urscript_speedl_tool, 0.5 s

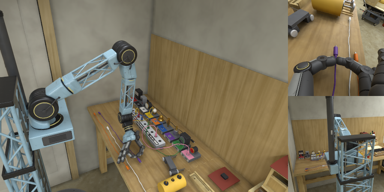R -2 935 901, 34 64 -69, -82 -16 -55, 0, tips 0 -11 158, 30 118 162, 0 8 161, -30 118 162. Base. Camera 973, 2 47 88, 100 -5 0

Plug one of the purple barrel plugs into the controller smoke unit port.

speedl(in_tool([0.048, 0.011, -0.039, 0.00, 0.00, 0.00]), a=5)
rq_move(255)
set_thumb([0.000, 0.000, 0.000])
set_index([0.000, -0.006, 0.006])
set_middle([0.000, 0.000, 0.000])
set_ring([0.000, -0.002, 0.001])
set_base([0.000, 0.000, 0.000])
